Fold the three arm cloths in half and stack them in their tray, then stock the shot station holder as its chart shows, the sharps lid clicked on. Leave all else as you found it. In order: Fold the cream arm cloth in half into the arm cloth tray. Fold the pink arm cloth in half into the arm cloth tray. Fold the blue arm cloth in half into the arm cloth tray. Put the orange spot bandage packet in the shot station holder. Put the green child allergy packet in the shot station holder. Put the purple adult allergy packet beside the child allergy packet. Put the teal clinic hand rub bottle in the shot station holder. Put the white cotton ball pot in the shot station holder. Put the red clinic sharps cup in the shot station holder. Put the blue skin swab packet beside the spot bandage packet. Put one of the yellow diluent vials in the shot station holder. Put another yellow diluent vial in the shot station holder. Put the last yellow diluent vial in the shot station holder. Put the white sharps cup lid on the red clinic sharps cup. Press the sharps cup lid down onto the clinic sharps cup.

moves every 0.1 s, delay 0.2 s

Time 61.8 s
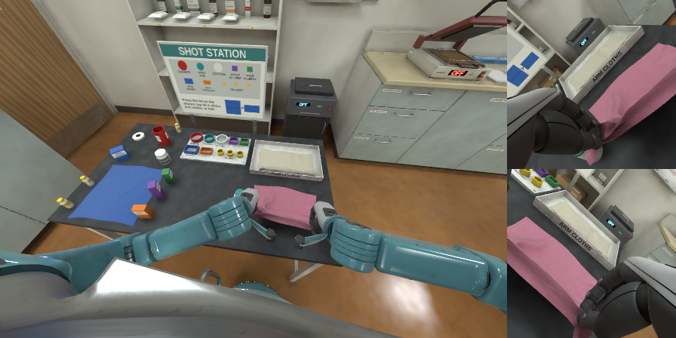C551 R546627298500600500521501598000t518544622i521556623m504545624e611580253 L498627309499600500478500402000t515446622i521437625m504440623e426607272

R502491504502500500500 L501491504502500500500
R502487506502500499500 L502487505503499499500
R502484508503500499500 L502484507503499499500
R502481509504500499500 L502481509504500499500e505496512
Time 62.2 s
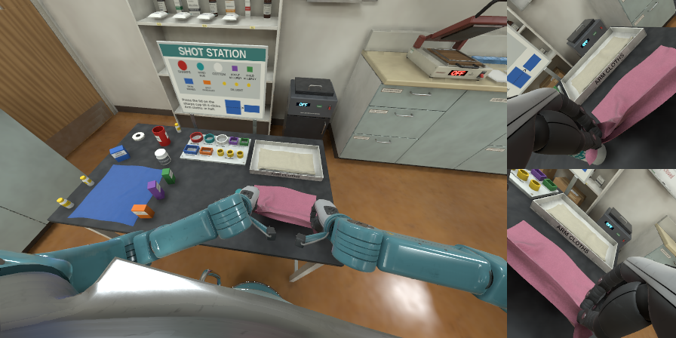C551 R546624299500600501522499598000t518544622i521556623m504545624e612580254 L498625310499600501478501402000t515446622i521437625m504440623e427606274

R503479510504500499500 L502478510504500499500e506495514
R503476513505499499500 L502475511505499499500e508494514
R503474515505499499500 L503473513505499499500e510494515
R504473516505499499500 L504473515505500499500
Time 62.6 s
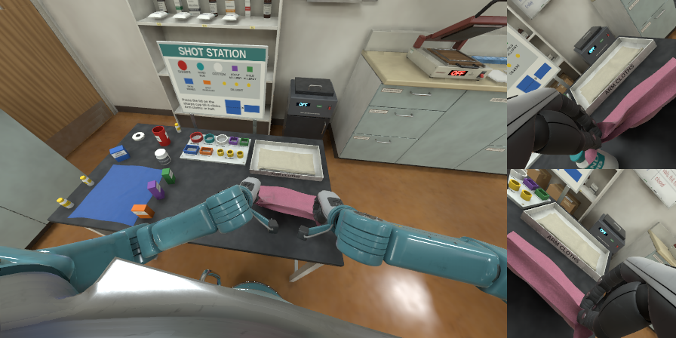C551 R547617303501600506521493597000t518544622i521556623m504545624e612577256 L499617314501600506479506402000t515446622i521437625m504440623e429605278

R504472517505499499500 L504473516505499499500
R505473518505500499500 L504473517505499499500
R505474518505500499500e502485510 L504473517505499499500
R505474519505499499500 L504474518505499499500
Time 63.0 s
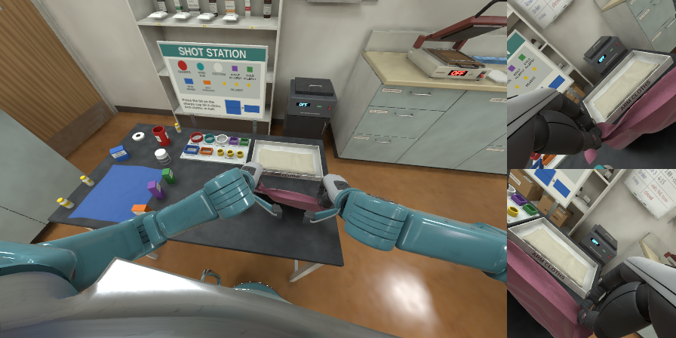C551 R548607309502599513520487597000t518544622i521556623m504545624e613572260 L500607319502599513480513403000t515446622i521437625m504440623e434602284

R504474520505499499500 L504475519505499499500
R504475521505499499500 L504475519505499499500
R505476521505499499500 L504475519505499499500
R505476521505499499500 L504476519504499499500
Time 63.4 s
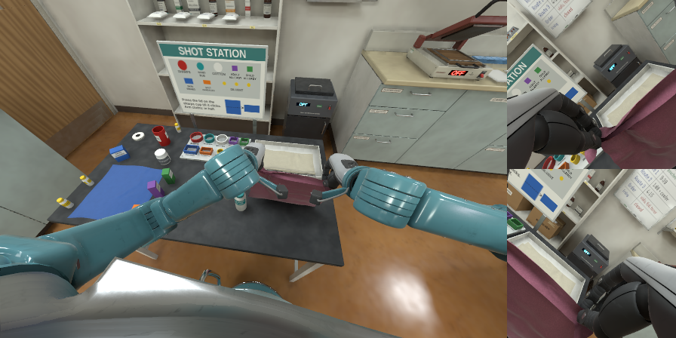C551 R550594319503598521519479596000t518544622i521556623m504545624e613566263 L502594328504598521482521404000t515446622i521437625m504440623e439598291

R505477521504499499500 L504477520504499499500
R505480523504499499500 L505481522504499500500e505485514
R506484525503499499500 L505484523503499499500e504486513
R506489527502499500500 L505488525502499499500
